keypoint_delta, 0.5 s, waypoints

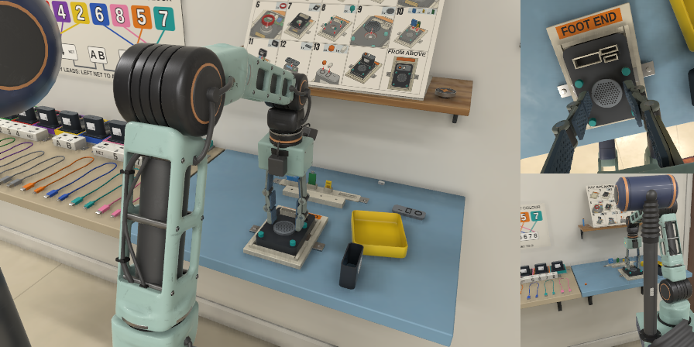R 49 511 750, 2 100 3, 90 0 -43, 51. Base. Camera 578, 0 48 88, 100 1 0

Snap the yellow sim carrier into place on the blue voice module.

R579502617542472594542473593 B500500500
